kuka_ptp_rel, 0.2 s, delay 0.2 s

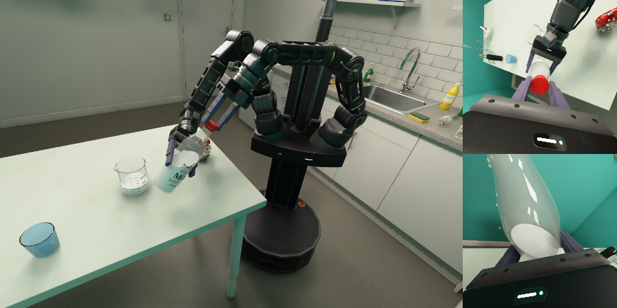R joints -3 16 -44 118 106 52 -5, 607 -388 1038, 92 25 -28, 38 -68 63, 79. L joints -51 47 0 57 -11 55 91, 523 -310 1174, 35 -50 -79, -52 60 -61, 42. Torso joints 544. Camera 1156 -100 1516, -80 -18 -57, -26 96 6

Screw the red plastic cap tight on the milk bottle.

R: PTP_REL {A1 0.00, A2 0.25, A3 -0.45, A4 -2.14, A5 -5.18, A6 0.33, A7 3.34}
R: GRIP(69.3)
L: PTP_REL {A1 2.19, A2 -0.02, A3 4.02, A4 0.29, A5 -3.46, A6 0.19, A7 -20.87}
L: GRIP(32.5)
